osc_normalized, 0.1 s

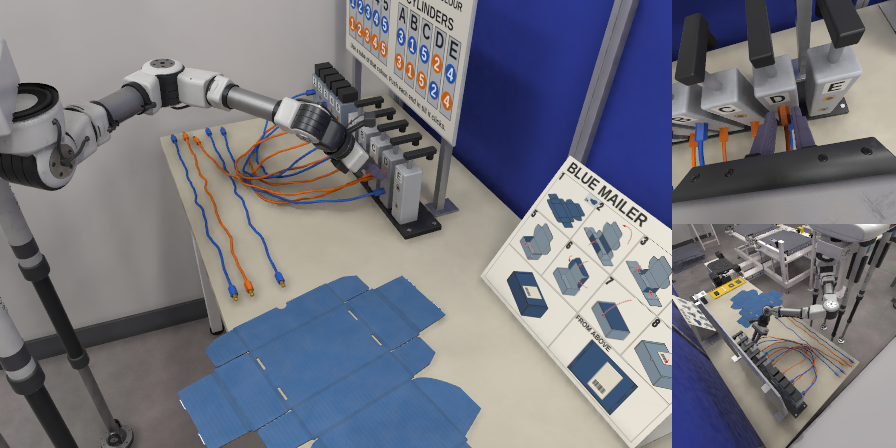R 899 25 115, 70 5 -71, 7 -100 -1, 22. Base. Camera 447 -968 847, 26 73 -63, 94 -33 0

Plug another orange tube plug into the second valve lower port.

[-0.048, 0.002, 0.044, 0.000, 0.000, 0.056, 0.59, 0.000, 0.000, 0.000]
